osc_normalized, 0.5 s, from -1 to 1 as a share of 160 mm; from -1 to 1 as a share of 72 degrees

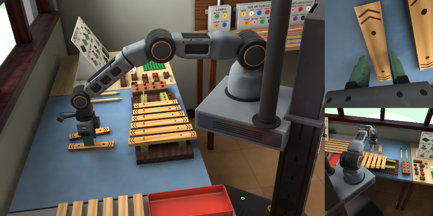R 554 349 42, 0 0 -100, 52 -85 0, 39. Base. Camera -252 1101 805, 45 -73 -52, -86 -50 -5

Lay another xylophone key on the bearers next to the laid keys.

[0.002, -0.001, -0.167, 0.004, -0.004, 0.006, 0.02, 0.000, 0.000, 0.000]
